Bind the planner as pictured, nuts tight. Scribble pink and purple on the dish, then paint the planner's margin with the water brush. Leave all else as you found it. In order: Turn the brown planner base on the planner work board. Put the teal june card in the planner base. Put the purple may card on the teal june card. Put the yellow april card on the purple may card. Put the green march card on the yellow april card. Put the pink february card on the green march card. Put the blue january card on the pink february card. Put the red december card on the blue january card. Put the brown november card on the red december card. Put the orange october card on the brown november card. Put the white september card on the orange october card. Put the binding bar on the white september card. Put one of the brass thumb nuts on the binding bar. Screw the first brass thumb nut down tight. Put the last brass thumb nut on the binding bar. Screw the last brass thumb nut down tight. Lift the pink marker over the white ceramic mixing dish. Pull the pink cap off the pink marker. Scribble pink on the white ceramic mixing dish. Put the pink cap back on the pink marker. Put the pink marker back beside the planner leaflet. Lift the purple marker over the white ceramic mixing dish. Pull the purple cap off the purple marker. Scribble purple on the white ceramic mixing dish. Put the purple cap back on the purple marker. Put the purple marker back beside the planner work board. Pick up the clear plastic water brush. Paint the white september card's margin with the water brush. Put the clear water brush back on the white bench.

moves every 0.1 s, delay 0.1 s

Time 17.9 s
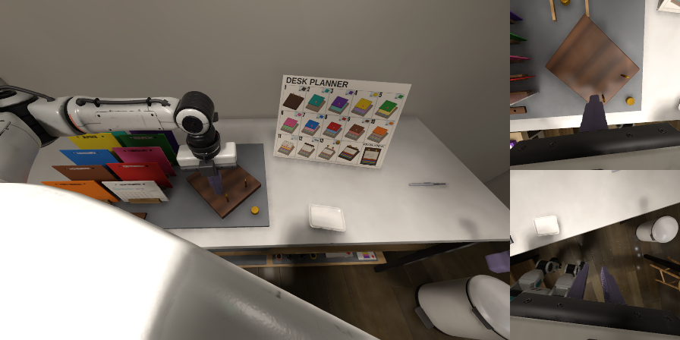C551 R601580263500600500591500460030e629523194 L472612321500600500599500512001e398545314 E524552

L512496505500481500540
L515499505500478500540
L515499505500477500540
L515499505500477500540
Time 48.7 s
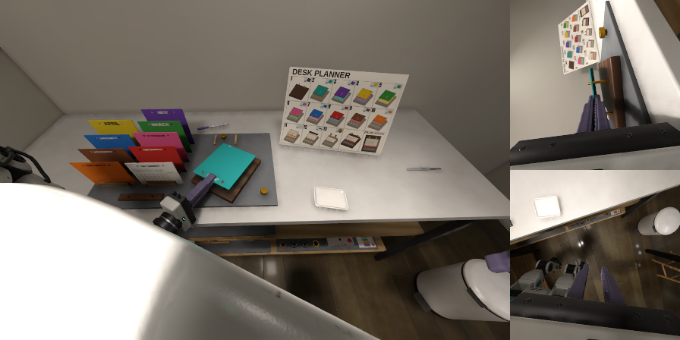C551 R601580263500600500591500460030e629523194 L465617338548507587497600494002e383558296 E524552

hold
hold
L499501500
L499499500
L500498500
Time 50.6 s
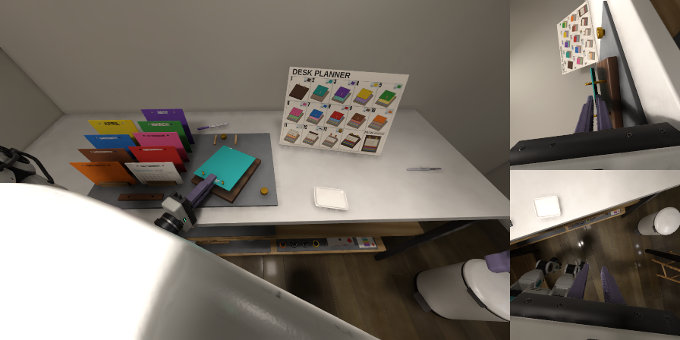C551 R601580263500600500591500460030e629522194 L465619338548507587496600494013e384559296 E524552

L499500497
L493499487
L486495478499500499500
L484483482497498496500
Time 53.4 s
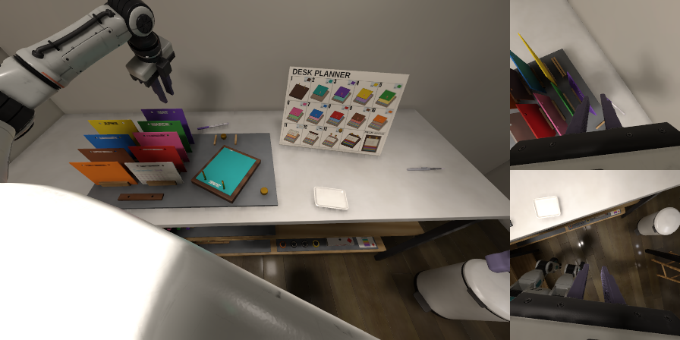C551 R601580263500600500591500460030e629522194 L421580396481591536537473589027e392539311 E524552

L484513495480479484500
L488516493483480488500
L491519492487484492500
L494524495492490496500
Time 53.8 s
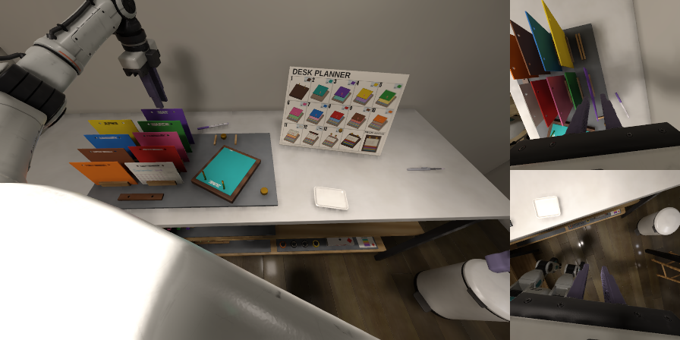C551 R601580263500600500591500460030e629522194 L415587393499600503502497600027e404538319 E524552

L497525498497496498500
L499517499
hold
hold
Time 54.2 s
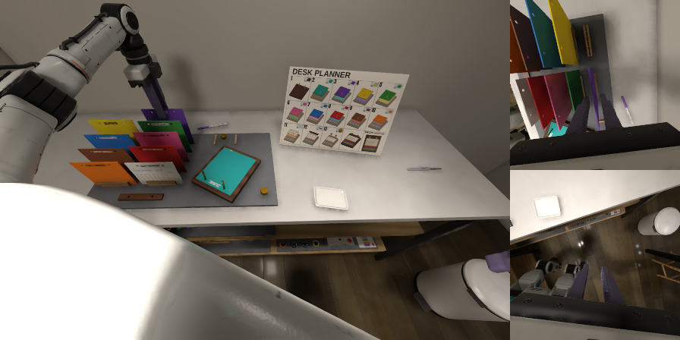C551 R601580263500600500591500460030e629522194 L415595392500600500498500600027e405541319 E524552

hold
hold
hold
hold
L500500500500500500473
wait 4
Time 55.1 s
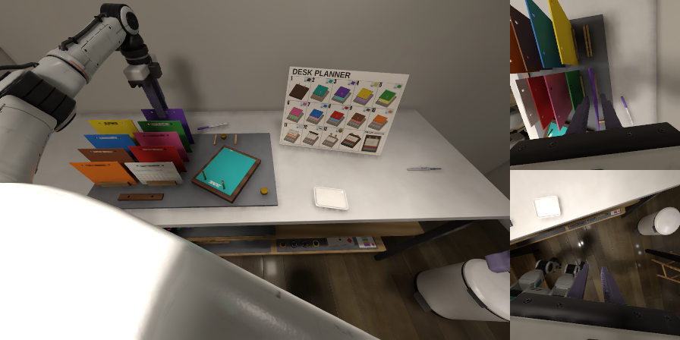C551 R601580263500600500591500460030e629522194 L415595392500600500498500600011e404541319 E524552

hold
hold
hold
L500494501
L500485501
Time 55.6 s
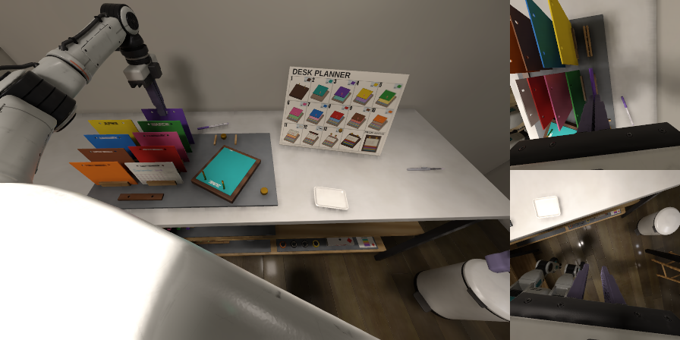C551 R601580263500600500591500460030e629522194 L415594393500600500498500600002e405540319 E524552

L500478501501500501500
L501476501502502502500
L504478505505507505500
L506482510510514510500
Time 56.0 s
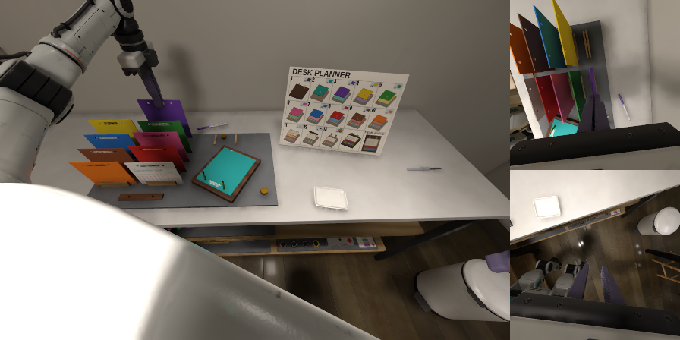C551 R601580263500600500591500460030e629522194 L415585393498600502501498600002e405537320 E524552

L510486514515520515500
L513489515517523517500
L516492512517524517500e482502488
L517496509517525518500
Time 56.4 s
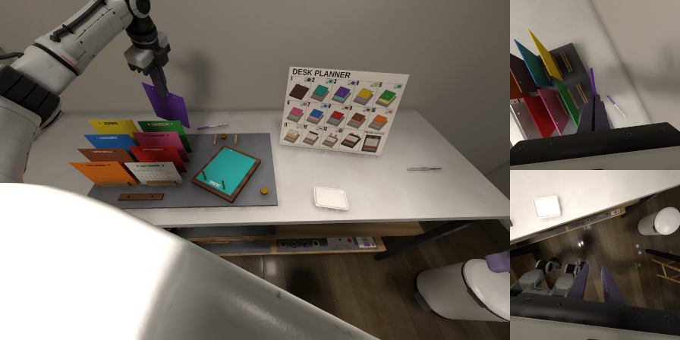C551 R601580263500600500591500460030e629522194 L420579399479593529534479592002e401538317 E524552

L519499505517526519500
L521503501516527519500
L522506497515527519500
L522508493514527519500
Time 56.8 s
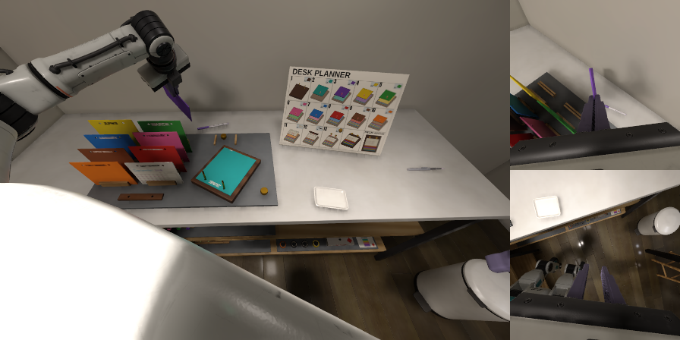C551 R601580263500600500591500460030e629522194 L430580400473571565577476559002e390540309 E524552

L523510489512528520500
L524511485511528520500
L523512481510526522500
L522512477510523524500
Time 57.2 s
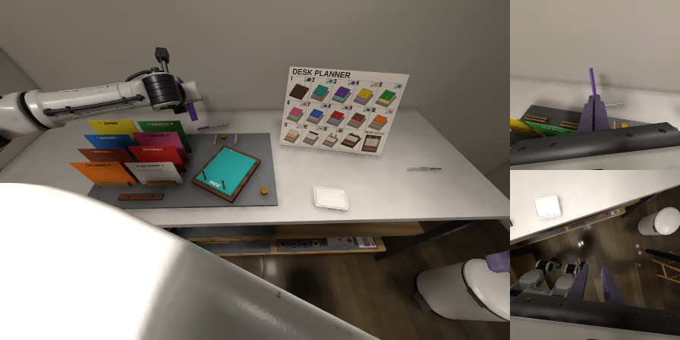C551 R601580263500600500591500460030e629522194 L440585394485550585598499518002e384542302 E524552

L521512474511521526500
L520512472511518528500
L519512470511517528500
L519512468510518528500
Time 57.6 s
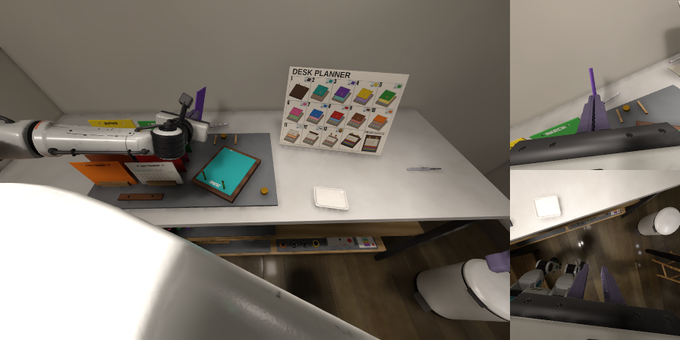C551 R601580263500600500591500460030e629522194 L449590381495531595592539492002e383546300 E524552

L518512465510518529500
L517512463511518528500
L516514462511519527500
L514515461511519527500e496503494
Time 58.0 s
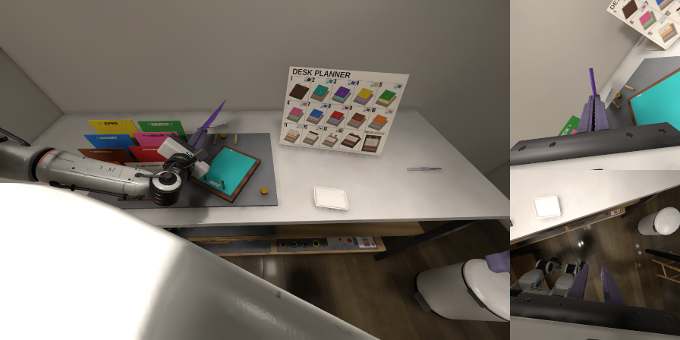C551 R601580263500600500591500460030e629522194 L457596364512517598561576479002e382550298 E524552

L514515460512519527500
L513515461513519527500
L512518461512519526500
L510520463512518525500
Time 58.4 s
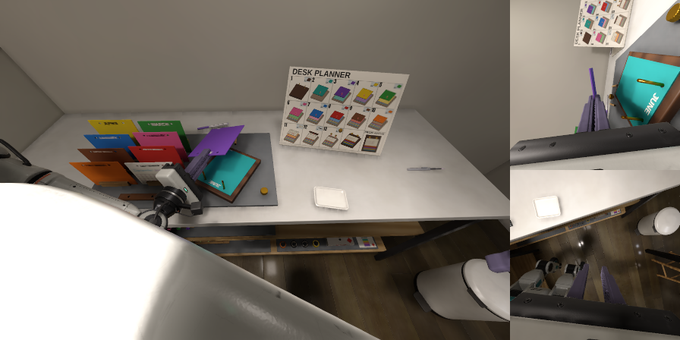C551 R601580263500600500591500460030e629522194 L463604346536509593518597484002e380552295 E524552

L508521471510514519500
L505522483506509511500
L502517493503504505500
L500508498501501502500
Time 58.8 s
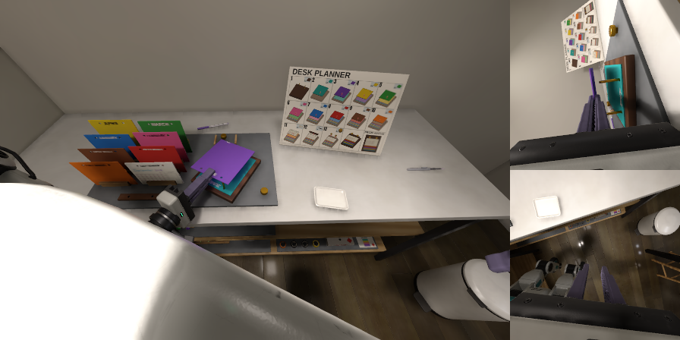C551 R601580263500600500591500460030e629522194 L465612338548507588497600494002e381555295 E524552

L500502500
hold
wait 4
L501500501
L501502501
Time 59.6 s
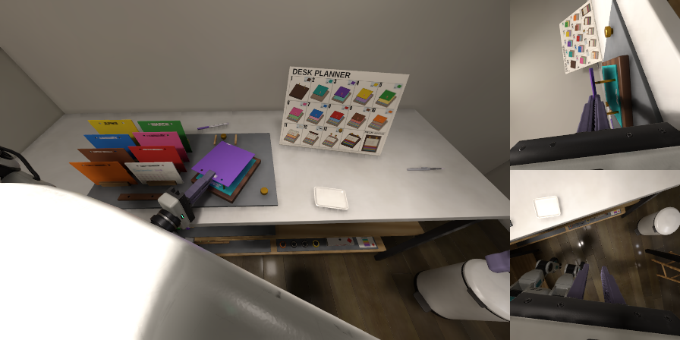C551 R601580263500600500591500460030e629522194 L465613338548508588496600493002e381555295 E524552

L500503501
L500504500
L500504500
L500504500
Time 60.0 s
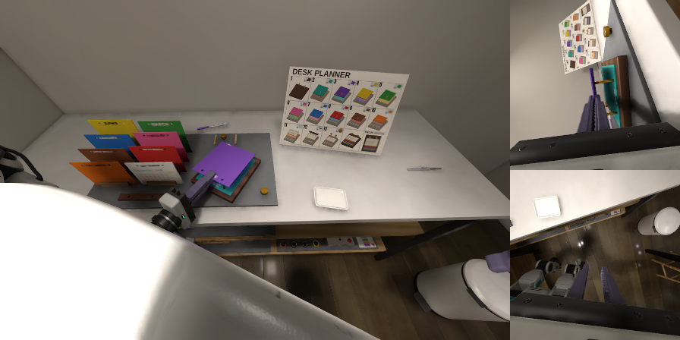C551 R601580263500600500591500460030e629522194 L465614338548508588496600493002e382557295 E524552

hold
L500501500
hold
hold
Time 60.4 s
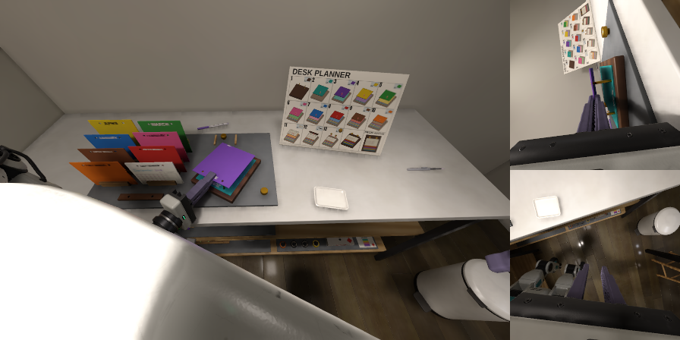C551 R601580263500600500591500460030e629522194 L465615338548508588496600493002e382557295 E524552

L501505499
L501510499
L500507500
hold
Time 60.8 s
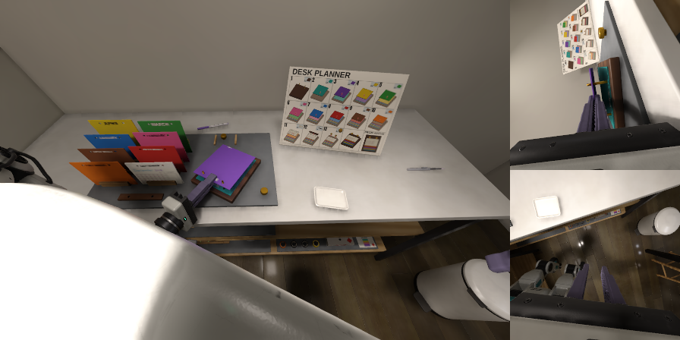C551 R601580263500600500591500460030e629522194 L465618338548507588496600494002e384559296 E524552

hold
L500501500
L500502500500500500511
hold
hold
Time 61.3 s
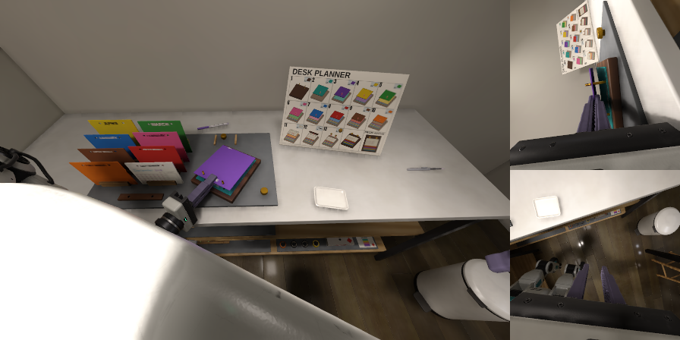C551 R601580263500600500591500460030e629522194 L465619338548508588496600493002e384559296 E524552

hold
L499499498
L493498487e499498499
L486495477500499499500
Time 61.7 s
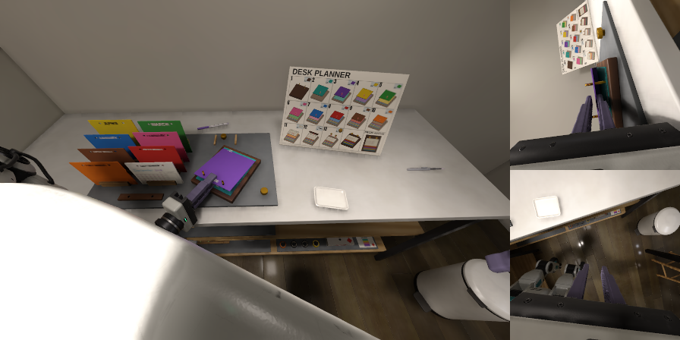C551 R601580263500600500591500460030e629522194 L465618338548508588496600493013e384559296 E524552

L484483482500495494500
L483470494500491487514
L481462513500486479500
L479460529499482474500
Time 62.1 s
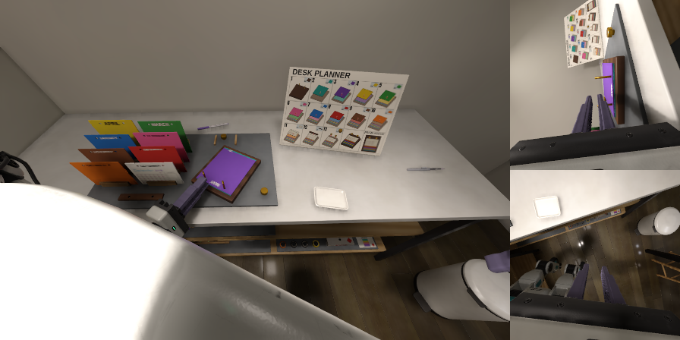C551 R601580263500600500591500460030e629523194 L458611331542504591506600493013e381557293 E524552

L477463539498481471500
L477468544498481470500
L476472546498481471500
L475475546497481471500
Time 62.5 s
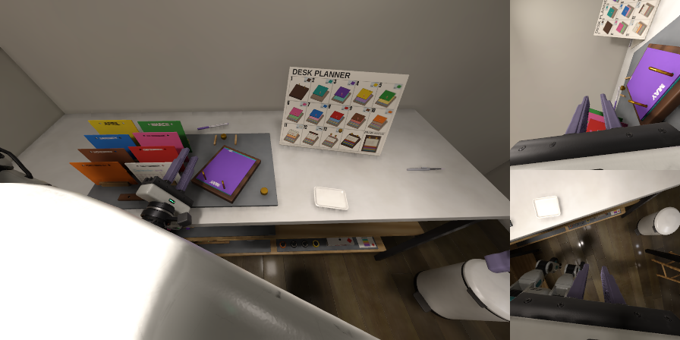C551 R601580263500600500591500460030e629523194 L449595347514494599549587498027e380554294 E524552

L474478543495482470500
L474481540494483469500
L473484536493483469500
L472487533492483470500
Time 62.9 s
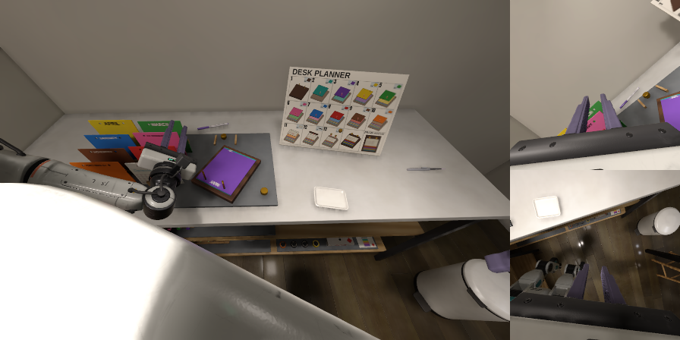C551 R601580263500600500591500460030e629523194 L437585366485501599582556512027e380549296 E524552

L472489528492483470500
L470490523493482470500
L468493519493480471500
L467495516493477473500
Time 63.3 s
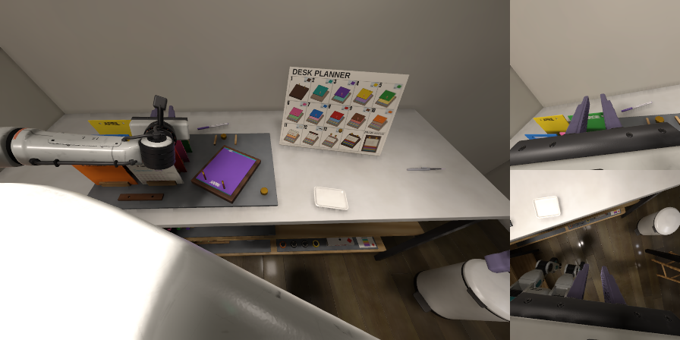C551 R601580263500600500591500460030e629522194 L424580379465524590593516532027e379543296 E524552

L466497513492476473500
L466500510491477473500
L465502507489478473500
L465504505488478472500
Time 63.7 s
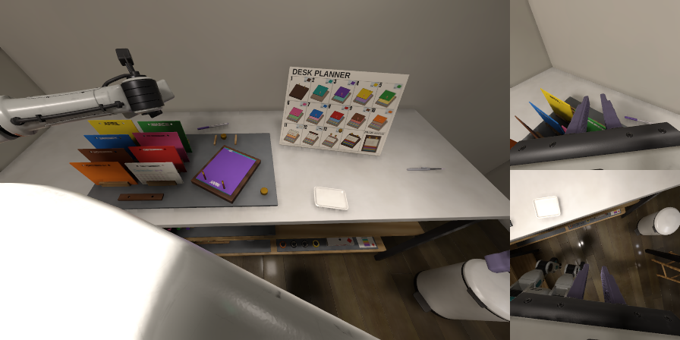C551 R601580263500600500591500460030e629522194 L407578385452556567573483567027e378539296 E524552

L465506502487479472500
L466507500486481472500
L466509498484481473500e502495505
L467510495484482475500
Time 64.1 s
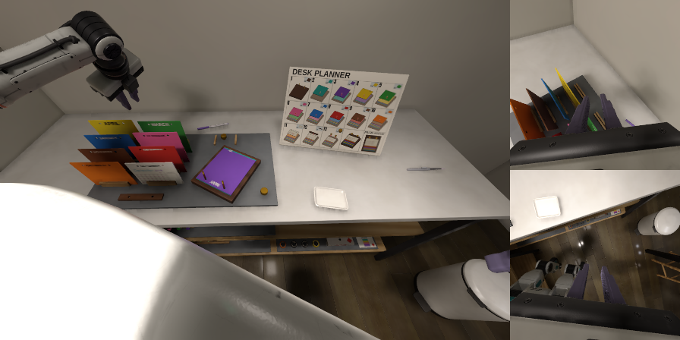C551 R601580263500600500591500460030e629522194 L391581386466586538537475589027e379536297 E524552

L469511492484483478500
L471513488484484481500
L476515486486486485500
L480519486489489489500
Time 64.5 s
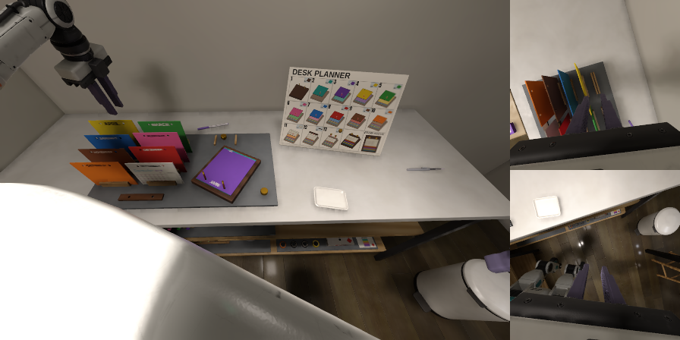C551 R601580263500600500591500460030e629523194 L380585383489599512510489599027e383537302 E524552

L487524490493493494500
L494526496497497498500
L497517499
hold
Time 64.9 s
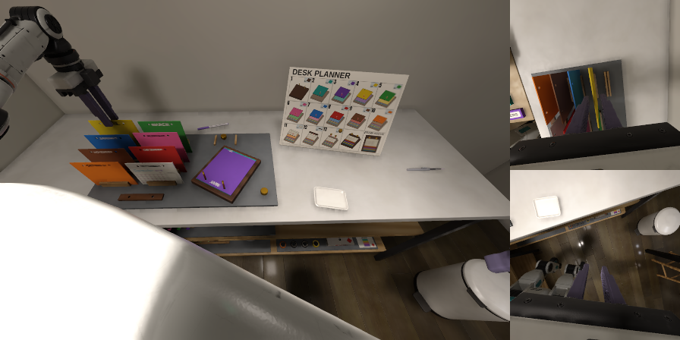C551 R601580263500600500591500460030e629523194 L374596379500600499498501600027e387539305 E524552

L500500500
hold
hold
hold
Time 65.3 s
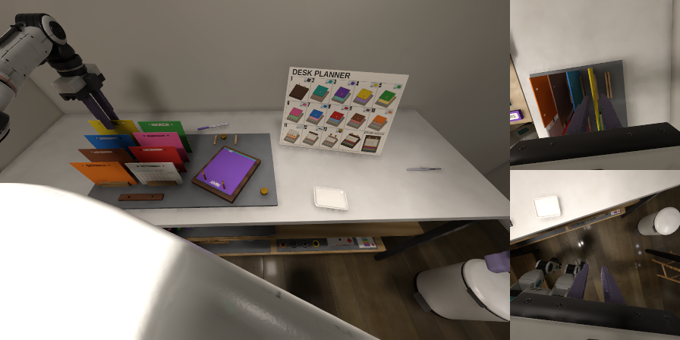C551 R601580263500600500591500460030e629523194 L374597379500600500498500600027e386539305 E524552

hold
L500500500500500500473
hold
hold
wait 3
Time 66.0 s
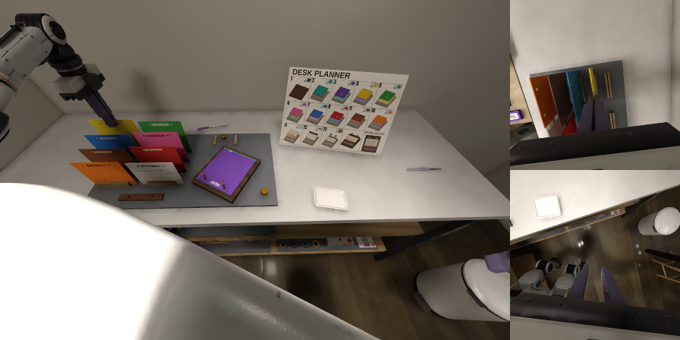C551 R601580263500600500591500460030e629523194 L374597379500600500498500600002e386539305 E524552

L500495500
L500485500
L501477502501500500500
L503476505502501502500
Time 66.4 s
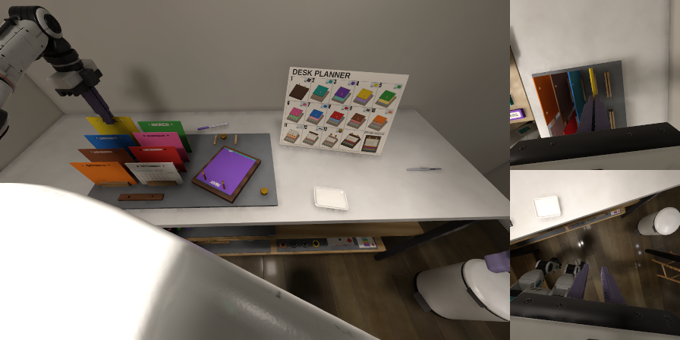C551 R601580263500600500591500460030e629523194 L374591379500600500498500600002e387537306 E524552

L509479514507505505500
L518483526514511510500
L527486535518515514500
L535488539521518516500
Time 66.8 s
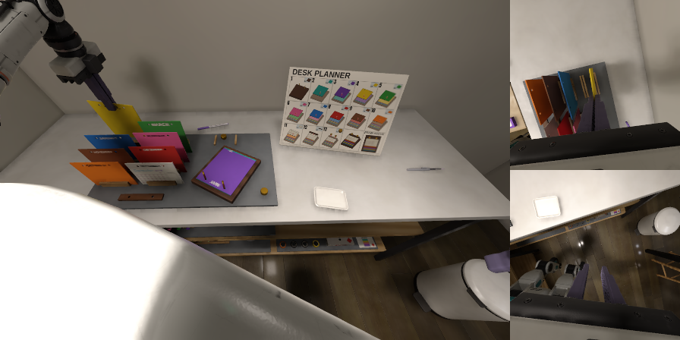C551 R601580263500600500591500460030e629523194 L381583389487597520514482597002e385537304 E524552

L542491538522520517500e493501493
L547494532521521517500
L551496524519522518500
L554498515517523519500
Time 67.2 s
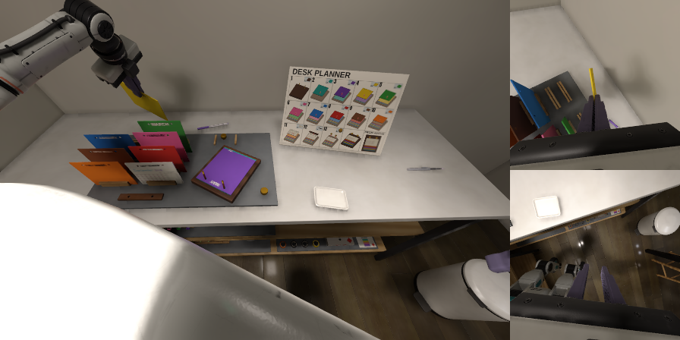C551 R601580263500600500591500460030e629522194 L399579403474582551546464581002e383538302 E524552

L555500507515525519500
L554503498513526520500
L551505490511526522500
L548506484510527523500
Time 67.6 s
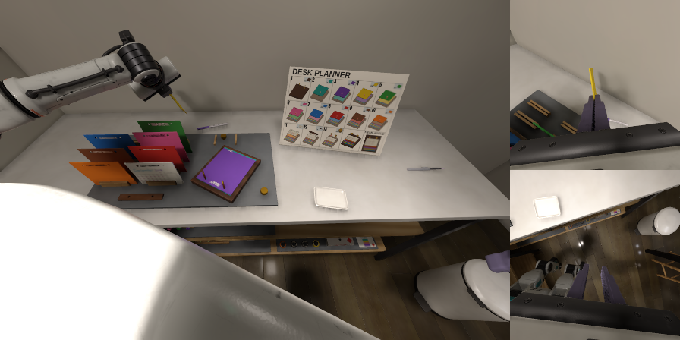C551 R601580263500600500591500460030e629522194 L426580403478557579586473543002e383541301 E524552

L543507479508526525500
L537508474507522528500
L533509470507519530500
L529510467507517532500
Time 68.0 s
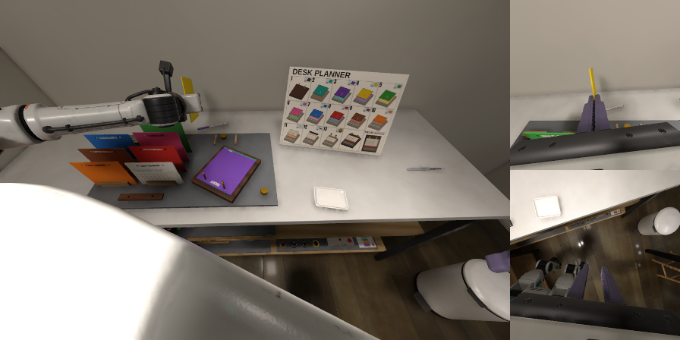C551 R601580263500600500591500460030e629522194 L441583394487542590599505512002e383543301 E524552

L525512465507517532500
L522514463508517532500e502508501
L520515462508518531500
L518517461508519530500
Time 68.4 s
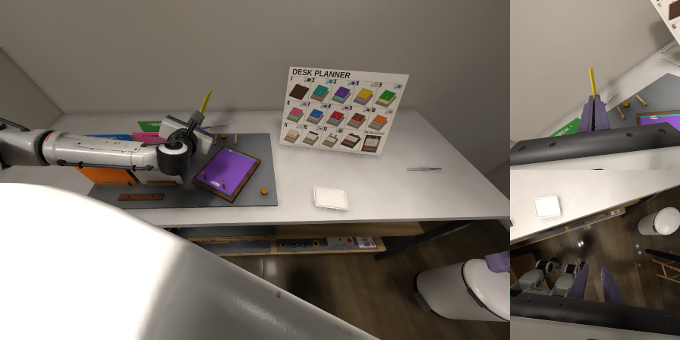C551 R601580263500600500591500460030e629523194 L452589377496526596585552490002e384548302 E524552

L516519459509519529500
L515520459510520528500
L514520459510521528500
L512520459511521528500
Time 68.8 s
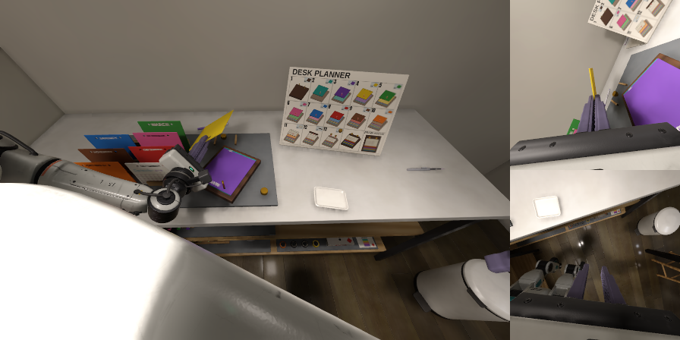C551 R601580263500600500591500460030e629523194 L459598359516515598548585479002e383552298 E524552

L511520460513521526500
L510520462513521524500
L507520469511517520500
L505521481507511513500
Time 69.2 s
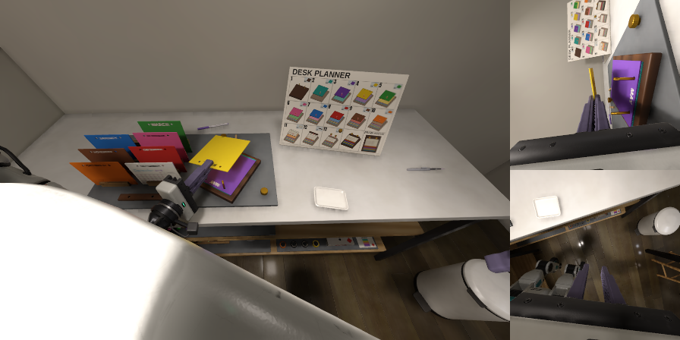C551 R601580263500600500591500460030e629523194 L464608340544508590502599490002e380553294 E524552

L503518491503506506500
L501510497
Le503501504
hold
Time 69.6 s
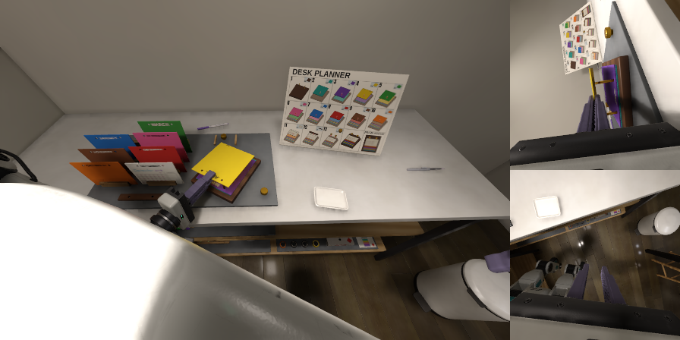C551 R601580263500600500591500460030e629522194 L465613337548508587496600493002e381555294 E524552

hold
hold
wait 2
L500501501501500500500
L500502501
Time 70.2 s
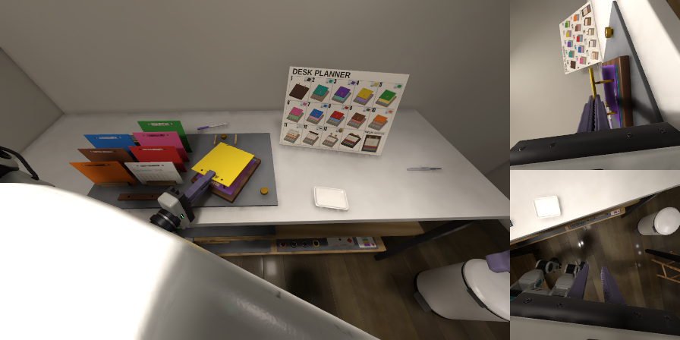C551 R601580263500600500591500460030e629522194 L465613338548508587496600493002e381555295 E524552

L501503500
L500504500
L500504500
L500504500
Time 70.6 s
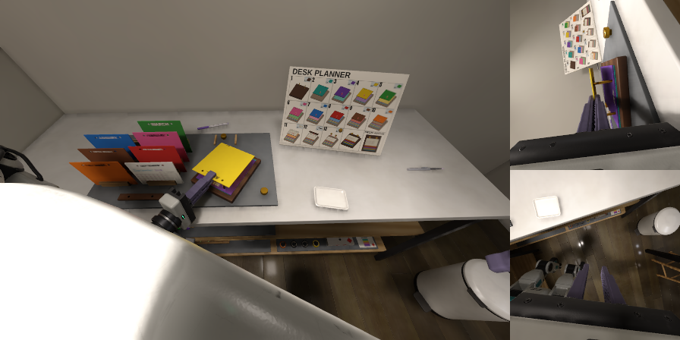C551 R601580263500600500591500460030e629522194 L465614338548508587496600493002e382556295 E524552

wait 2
L500500500
hold
L500501500
L500505500
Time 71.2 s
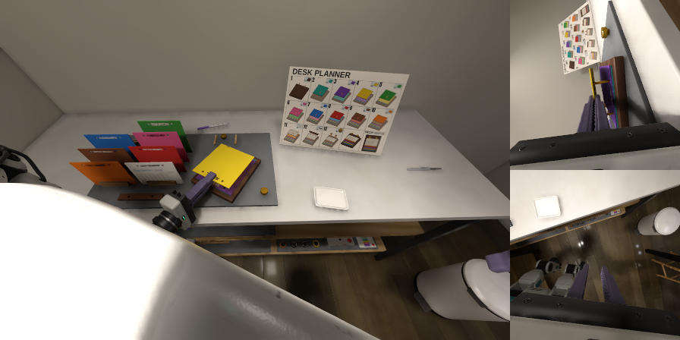C551 R601580263500600500591500460030e629522194 L465615338548508587496600493002e382557295 E524552

L500509500
L500507501
hold
hold
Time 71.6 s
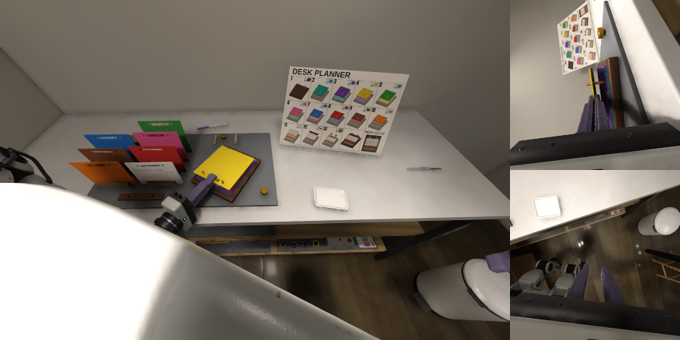C551 R601580263500600500591500460030e629522194 L465618338548507587496600494002e384559296 E524552

hold
L500501500
L500502500500500500511
hold
hold
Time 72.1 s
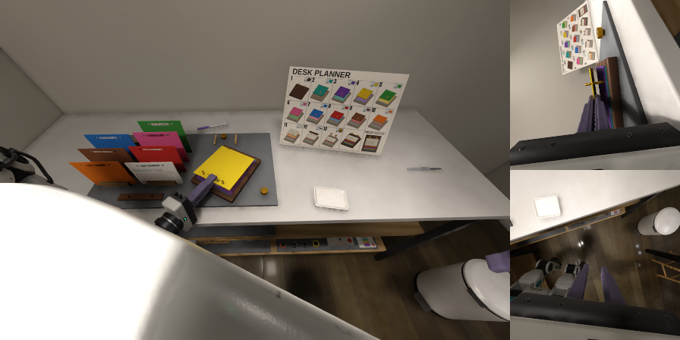C551 R601580263500600500591500460030e629522194 L465619338548508587496600493002e384559296 E524552

hold
hold
hold
L499499498
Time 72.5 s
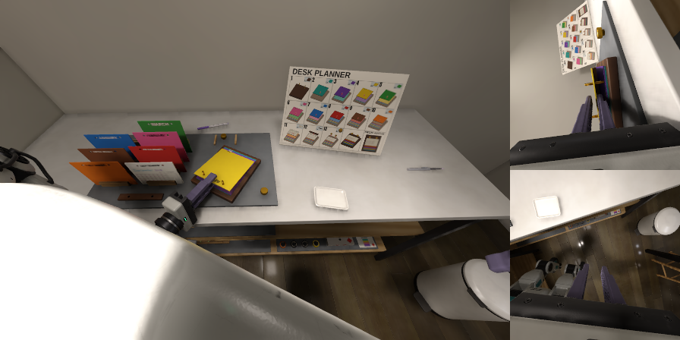C551 R601580263500600500591500460030e629522194 L465619338548508587496600493013e384559296 E524552

L493498487
L486495477500499500500
L483483481499496496500
L481471494497493491514
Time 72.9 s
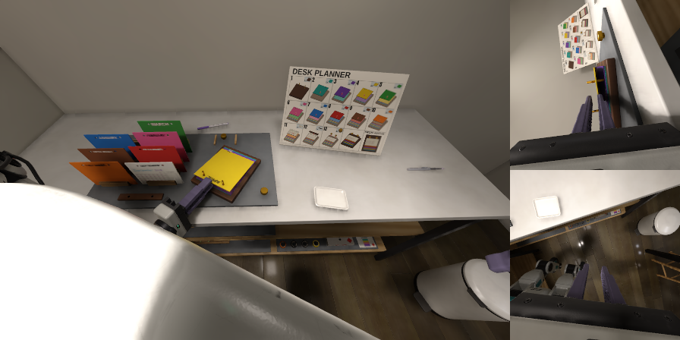C551 R601580263500600500591500460030e629522194 L460615331546507589499600492013e381557293 E524552

L480463513496489483500
L480461530496485476500
L482466541495483472500
L484472547495483471500
